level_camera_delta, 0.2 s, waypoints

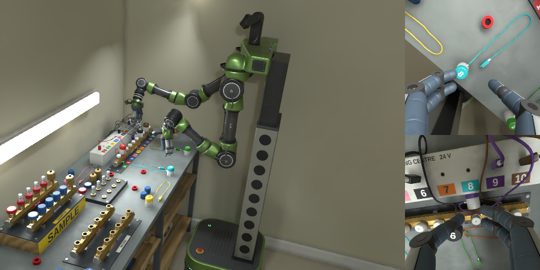R -322 984 2268, 1 100 0, 30 0 95, 24, tips 0 -21 145, 12 20 146, -12 20 147. L -101 976 1887, 0 100 0, -44 0 90, 49, tips 0 34 145, 12 -32 146, -12 -33 146. Base. Camera 1119, 4 41 91, 99 -10 0

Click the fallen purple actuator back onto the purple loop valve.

R500523496500499500488t500505499i500497499m500496499 L500500500500500500501t500500500i500500500m500500500 B500500500
